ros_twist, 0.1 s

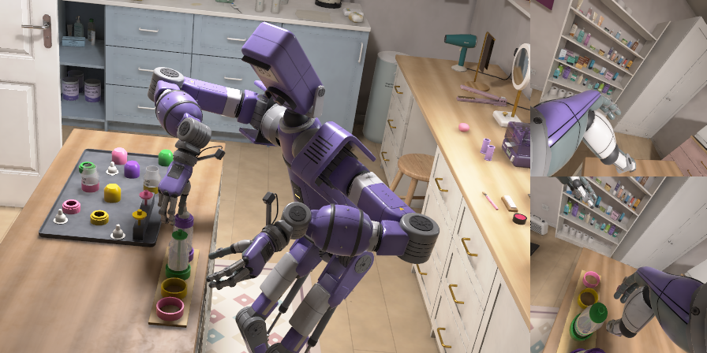R 457 46 192, 1 0 -100, 81 59 0, 41, tips 15 19 124, 24 75 125, 6 75 125, -10 41 62. L 512 381 257, 82 -40 -42, -44 -90 0, 80, tips 15 1 124, 24 -95 126, 6 -94 126, -10 -40 66. Base. Camera 1128 1507 1155, -48 -75 -46, -86 49 10

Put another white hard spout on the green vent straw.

right_twist: {linear: {x: 0.103, y: -0.190, z: -0.027}, angular: {x: 0.03, y: 0.02, z: -0.12}}
right_gripper: {position: 0.046}
right_thumb: {thumb_x: 0.000, thumb_y: 0.000, thumb_z: 0.000}
right_index: {index_x: 0.000, index_y: 0.000, index_z: 0.000}
right_middle: {middle_x: 0.000, middle_y: 0.000, middle_z: 0.000}
right_ring: {ring_x: 0.000, ring_y: 0.000, ring_z: 0.000}
left_twist: {linear: {x: 0.000, y: 0.000, z: 0.000}, angular: {x: 0.00, y: 0.00, z: 0.00}}
left_gripper: {position: 0.080}
left_thumb: {thumb_x: 0.000, thumb_y: 0.000, thumb_z: 0.000}
left_index: {index_x: 0.000, index_y: 0.000, index_z: 0.000}
left_middle: {middle_x: 0.000, middle_y: 0.000, middle_z: 0.000}
left_ring: {ring_x: 0.000, ring_y: 0.000, ring_z: 0.000}
cmd_vel: {linear: {x: 0.000, y: 0.000}, angular: {z: 0.00}}
